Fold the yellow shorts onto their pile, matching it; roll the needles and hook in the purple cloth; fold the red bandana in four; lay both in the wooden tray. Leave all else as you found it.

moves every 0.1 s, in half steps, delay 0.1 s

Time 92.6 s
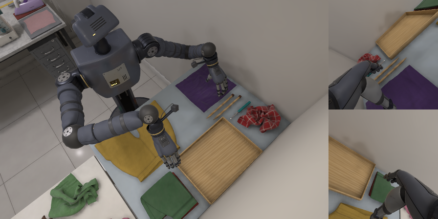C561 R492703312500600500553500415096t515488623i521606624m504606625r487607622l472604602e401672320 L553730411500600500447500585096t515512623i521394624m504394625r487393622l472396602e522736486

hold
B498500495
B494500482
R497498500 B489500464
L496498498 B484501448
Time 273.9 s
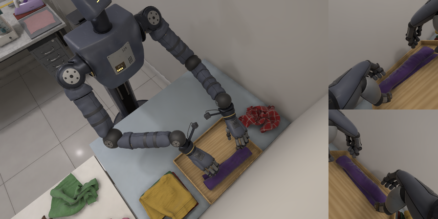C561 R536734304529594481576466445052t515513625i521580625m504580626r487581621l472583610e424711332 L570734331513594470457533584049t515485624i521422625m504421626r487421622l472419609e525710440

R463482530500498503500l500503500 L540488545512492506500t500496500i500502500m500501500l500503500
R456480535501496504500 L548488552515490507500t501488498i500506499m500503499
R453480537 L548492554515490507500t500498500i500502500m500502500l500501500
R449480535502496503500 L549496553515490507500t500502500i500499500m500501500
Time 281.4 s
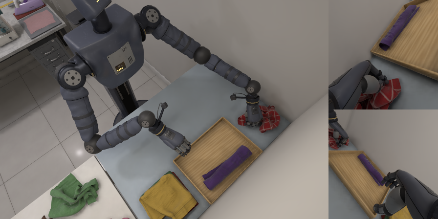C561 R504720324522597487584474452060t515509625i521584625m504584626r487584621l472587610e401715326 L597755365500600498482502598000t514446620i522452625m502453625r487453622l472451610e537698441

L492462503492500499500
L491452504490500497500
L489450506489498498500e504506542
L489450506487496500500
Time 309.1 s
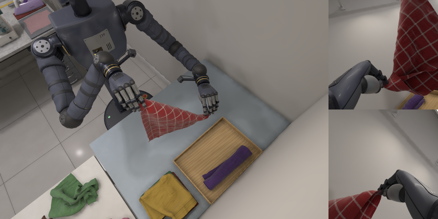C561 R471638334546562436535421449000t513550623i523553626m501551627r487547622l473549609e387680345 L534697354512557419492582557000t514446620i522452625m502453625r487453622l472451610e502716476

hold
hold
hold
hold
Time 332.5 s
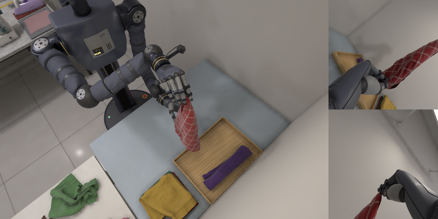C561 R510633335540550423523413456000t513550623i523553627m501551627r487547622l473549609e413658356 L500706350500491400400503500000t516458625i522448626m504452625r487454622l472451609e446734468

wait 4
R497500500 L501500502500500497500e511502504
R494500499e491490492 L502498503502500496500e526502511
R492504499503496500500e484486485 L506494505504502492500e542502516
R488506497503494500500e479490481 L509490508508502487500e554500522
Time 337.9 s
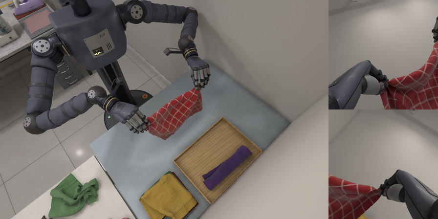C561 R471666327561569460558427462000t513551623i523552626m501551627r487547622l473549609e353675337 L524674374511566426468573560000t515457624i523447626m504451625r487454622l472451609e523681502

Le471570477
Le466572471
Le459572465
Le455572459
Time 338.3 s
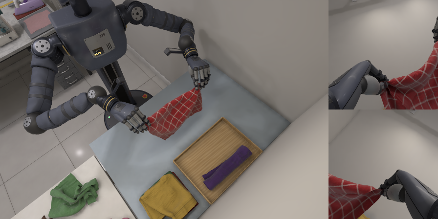C561 R471666327560569460558427462000t513551623i523552626m501551627r487547622l473549609e353675337 L524674374511566426468573560000t515457624i523447626m504451625r487454622l472451609e517696497

Le449572451
Le457558455
hold
hold
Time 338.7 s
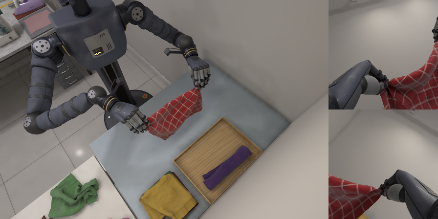C561 R471666327560569460558428462000t513551623i523552626m501551627r487547622l473549609e353675337 L524674374511566426468573560000t515457624i523447626m504451625r487454622l472451609e508710488

hold
hold
hold
hold
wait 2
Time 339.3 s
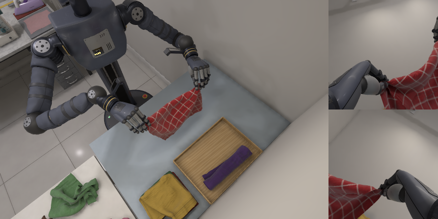C561 R471666327560569460558427462000t513551623i523552626m501551627r487547622l473549609e353675337 L524674374511566426468573560000t515457624i523447626m504451625r487454622l472451609e507711487

hold
R500500497 L503500498 B499500500
R504500492 L504500492 B496500500
R508500487 L506500488 B493500500
R510498487 L509498486 B490500502
R515498487 L514496485 B488500503
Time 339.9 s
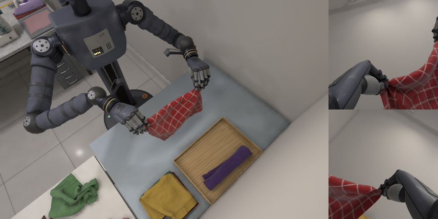C561 R471666326560569460557428462000t513551623i523552626m501551627r487547622l473549609e352675338 L524675373511566426469573561000t515457624i523447626m504451625r487454622l472451609e507711487

R518498484 L517500485 B486500504
R519500479 L517500483 B486500504
R516500478 L516500481 B486500504
R513500480 L515498479 B487500503
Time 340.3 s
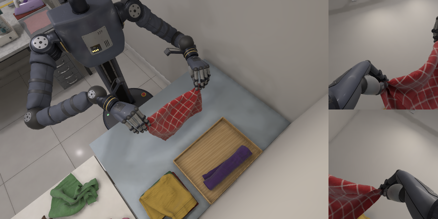C561 R471666327560569460557428462000t513551623i523552626m501551627r487547622l473549609e352675343 L524675374511566426469573561000t515457624i523447626m504451625r487454622l472451609e505709488

R509500481 L510500480 B489500503
R507500485e503490498 L508498484 B491500502
R504500489 L504500489 B494500502
R500498493 L501500494
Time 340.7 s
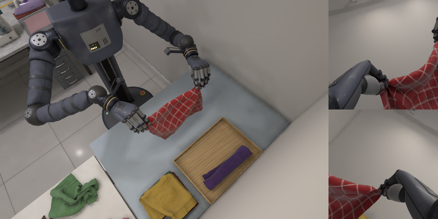C561 R472666328560569460558428462000t513551623i523552626m501551627r487547622l473549609e351674347 L524674375511566426468573560000t515457624i523447626m504451625r487454622l472451609e504708489

R496500495 L499500496
R495502494 L497500492
R494502495 L494500492
R494500499500502500500 L495500496500502500500
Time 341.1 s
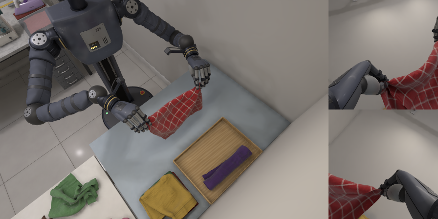C561 R472666328561569460558428463000t513551623i523552626m501551627r487547622l473549609e351673347 L524674375512566426468573560000t515457624i523447626m504451625r487454622l472451609e503709489

hold
hold
L502500503
R503500500500498500500
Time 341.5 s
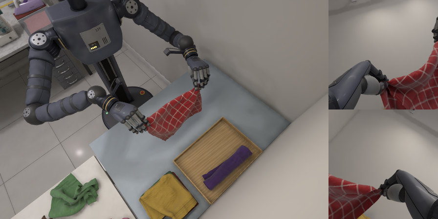C561 R471666327560569459557427462000t513551623i523552626m501551627r487547622l473549609e350674347 L523674374511566426469573561000t515457624i523447626m504451625r487454622l472451609e503708488

L501498502
R498500501500500500500 L500500500
L500500500
hold
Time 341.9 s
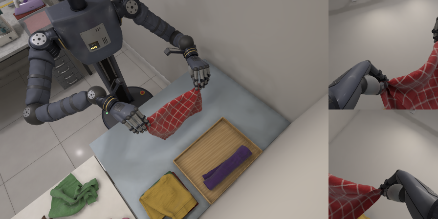C561 R471666327560569460558427462000t513551623i523552626m501551627r487547622l473549609e350673347 L524674374511566426469573561000t515457624i523447626m504451625r487454622l472451609e503708489

hold
R499500496 L500500497
R500500490 L500498493502500499500
R500504483501498502500 L502498486505500496500
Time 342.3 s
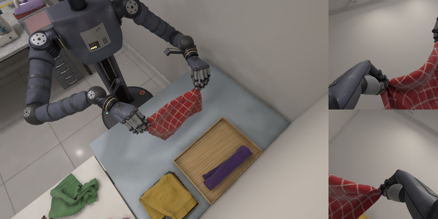C561 R471666327560569460557428462000t513551623i523552626m501551627r487547622l473549609e350674347 L524675374511566426469573561000t515457624i523447626m504451625r487454622l472451609e503708488

R501506477 L505500479505500494500
R501512472501496502500 L505502474508502491500
R499518468501494502500 L503504470510502490500
R494524465502494503500 L503504470512502489500
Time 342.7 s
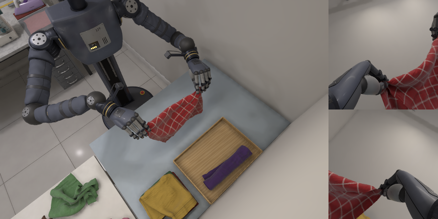C561 R471668322560570462559429463000t513551623i523552626m501551627r487547622l473549609e350673347 L525675369513570429473571565000t515457624i523447626m504451625r487454622l472451609e505706484

R491528467502494503500 L499508471513502488500
R487534475502494503500 L495512479513502490500
R481544484502494503500 L488520487512502496500
R475552493504496505500 L485532493512502499500
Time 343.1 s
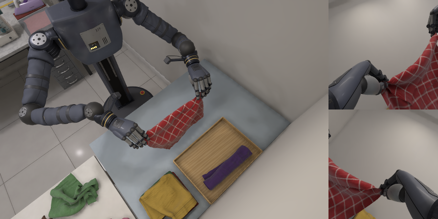C561 R469675315560572465563431464000t513551623i523552626m501551627r487547622l473549609e346672347 L525677364518575436479567572000t515456624i523447626m504451625r487454622l472451609e507703479

R474554499504496505500 L485542496511502502500
R477552502504498505500 L486544501511502502500
R480550507502498506500e479508505 L484542502511502502500
R481546511503498508500 L484540505510502503500
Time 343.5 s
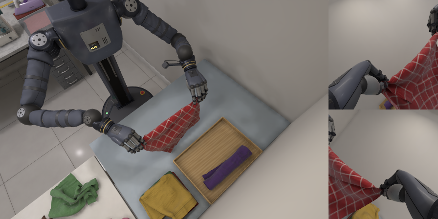C561 R464687315558575469566434464000t513551623i523552626m501552627r487547622l473549609e341676348 L521686363516580442479560577000t515456624i523447626m504451625r487454622l472451609e506704478

R478546514503498508500 L483538507510502503500
R477546517505498506500 L481538511510502503500
R476546518505498506500 L479538515510502503500
R475544521503498508500 L476540518511504502500
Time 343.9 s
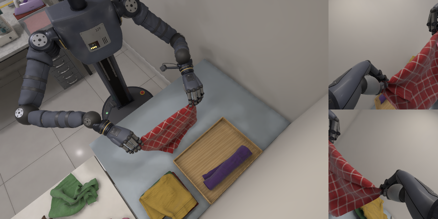C561 R459697318555579471569438463000t513551623i523553626m501552627r487547622l473549609e336678349 L517695365513584448479554582000t515456624i523447627m504450625r487454622l472451609e505706480

R474544522502498506500 L475540521511504502500
R473542525502498506500 L475540523511502502500
R471542529503498508500 L473538527510502503500
R471540531503498508500 L471538531510502503500
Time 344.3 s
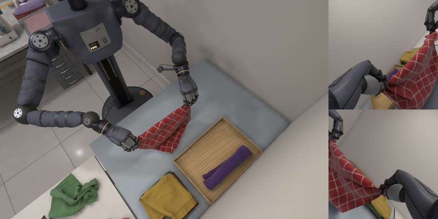C561 R453706323551582474573442463000t513551623i523553626m501552627r487547622l473549609e331681352 L512704370511588454480547586000t515456624i523447627m504450625r487454622l472451609e504708484

R471540534505498506500 L469538533511502502500
R470540537505498506500 L469538535511502502500
R469538538503498508500e471506511 L469540538510502503500
R468538541503498508500e474506512 L466540542510502503500
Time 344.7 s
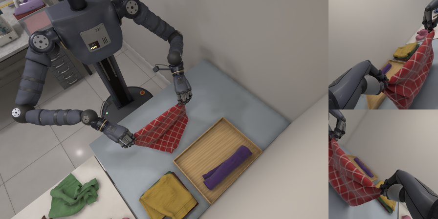C561 R447715331547585477576447462000t513551623i523553626m501552627r487547622l473549609e325684354 L505712378509592461481540589000t515456624i523447627m504450626r487454622l472451609e502710491

R466536542503498508500e471508514 L463538545511502502500
R466536548505498506500e470508517 L463538547511502502500
R466532548504498505500e470508517 L462538550510502503500
R467530549502498506500e473508517 L464536552508504501500
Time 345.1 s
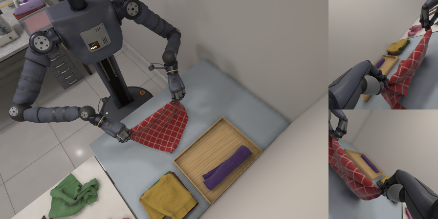C561 R439723341544588479579452462000t513551623i523553626m501552627r487547622l473549609e319686358 L497721388507594468481533592000t515456624i523447627m504450626r487454622l472451609e499711499

R467528549503498508500e475506516 L464534552508504501500
R470524547e478502514 L467530547508502501500
R475522541504498505500e480504513 L471526541508500501500
R479516533e486504511 L478522534507500502500
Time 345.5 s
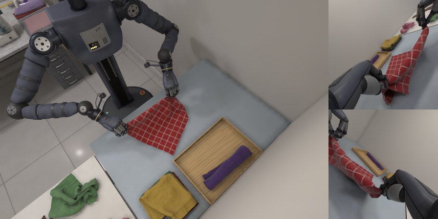C561 R432729351541589481581455462000t513551623i523553626m501552627r487547622l473549609e313687361 L489728399505596473482528594000t515456624i523447627m503450626r487454622l472451609e496711510

R483512525501500504500 L483516527506502501500
R490508517 L489510518
R496504511 L493506510503500500500
R496502505 L496504505
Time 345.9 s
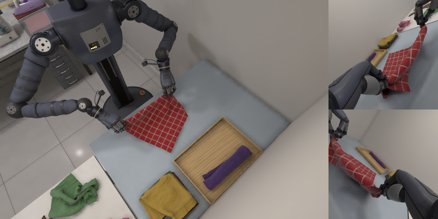C561 R429731356538591482582457462000t513551623i523553626m501552627r487547622l473549609e311688363 L486731404505597476483525595000t515456624i523447627m503450626r487454622l472451609e495711515

hold
L500500500
hold
hold
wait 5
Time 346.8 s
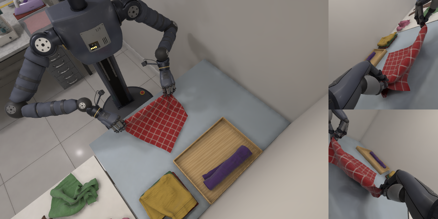C561 R429731356538591482582458462000t513551623i523553626m501552627r487547622l473549609e310688363 L486731404504597477483524596000t515456624i523447627m503450626r487454622l472451609e494711515

hold
hold
hold
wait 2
L501492502t504469483i496522490m501509495r500498500l500498500
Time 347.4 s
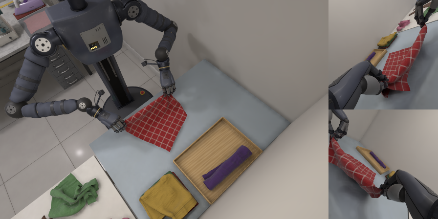C561 R429731356538591482582458462000t513551623i523553626m501552627r487547622l473549609e310688363 L486731404504597477483524596000t515456624i523447627m503450626r487454622l472451609e494711515

L504482502t502488493i498507496m501497498r500492500l498492501
L507468500503502500500t500514500i499488499m501483500r499479501l498481501
L509460496506504501500t500526501i499480499m500478501r500479500l500475500
L509472486507506500500t500529502i498482499m501482500
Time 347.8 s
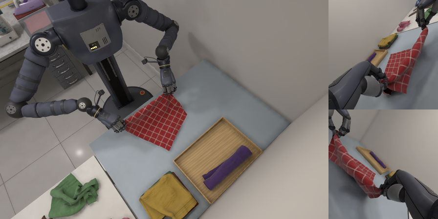C561 R429731356538591482582458462000t513551623i523553626m501552627r487547622l473549609e310688363 L487727404504597478483523596003t515460623i522442626m504440625r487440622l470438610e497709514

L508488474507508500500t500517501i499487500m500489500r501491499l502491499
L508498454507508502500t500505500i499496500r501493500l501496499
L507502435507508502500t500499500i500499500m500498500
L507504418506510501500l500499500
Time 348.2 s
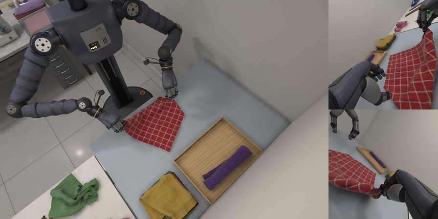C561 R429731356538591482582458462000t513551623i523553626m501552627r487547622l473549609e310688363 L489724397502598483489517598042t515482624i521425626m504426625r488427622l472424609e501708505

L505506409506510501500
L503506406506510501500
R500500500 L501506407504510499500
L500506413504508499500
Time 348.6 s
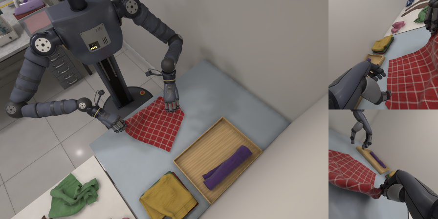C561 R429731356538591482582458462000t513551623i523553626m501552627r487547622l473549609e310688363 L490726378500599488496512599040t515481624i521426625m504425625r488425622l472423609e502710484

L499510421504508499500
L498514427504508499500
L498520430504508499500
L496526431503506500500
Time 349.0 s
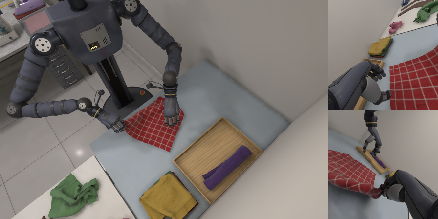C561 R429731356538591482582458462000t513551623i523553626m501552627r487547622l473549609e310688363 L490728361500600492503508600040t515481624i521426625m504425625r488425622l472423609e499708466

L496530431503506500500
L495534432503508498500
L493538433503508498500
L491542437503506500500
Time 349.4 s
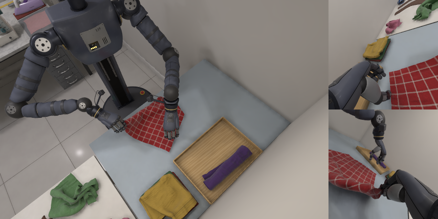C561 R429731356538591482582458462000t513551623i523553626m501552627r487547622l473549609e310688363 L489735346500600495508505600040t515481624i521426625m504425625r488425622l472423609e495705451

L492542442503506500500
L493538450502504499500
L494532462502504499500
L497522475
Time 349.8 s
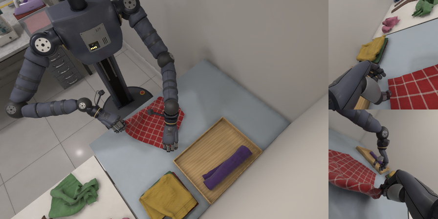C561 R429732356538591482582458462000t513551623i523553626m501552627r487547622l473549609e310688363 L487744334499600498512502599040t515481624i521426625m504425625r488425622l472423609e488701439

L497512485
L500504493
hold
L500500500
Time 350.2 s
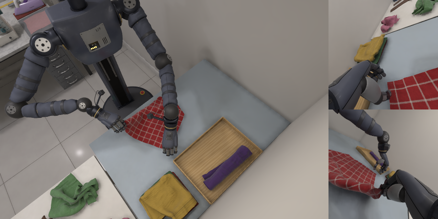C561 R429731356538591482582458462000t513551623i523553626m501552627r487547622l473549609e310688363 L487746331500600498513502599040t515481624i521426625m504425625r488425622l472423609e485699434

hold
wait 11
L498504501500502500500
L497510500
L494516499500504500500
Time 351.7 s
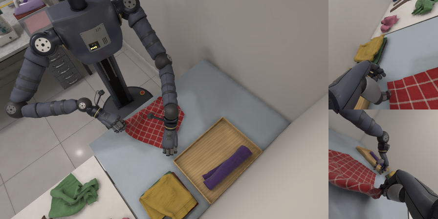C561 R429731356538591482582458462000t513551623i523553626m501552627r487547622l473549609e310688363 L486747331500600498514502599040t515481624i521426625m504425625r488425622l472423609e485699435

L493518500500504500500
L493520500500504500500
L493520500500506500500
L493520500500506500500
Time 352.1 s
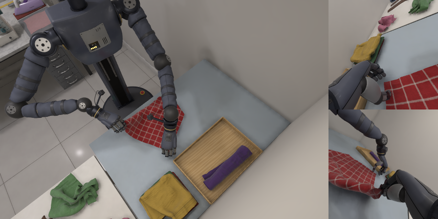C561 R429732356538591482582458462000t513551623i523553626m501552627r487547622l473549609e310688363 L485751331500600498517502599040t515481624i521426625m504425625r488425622l472423609e483700434

L494520499500504500500
L494516499
L496512501500502500500
hold
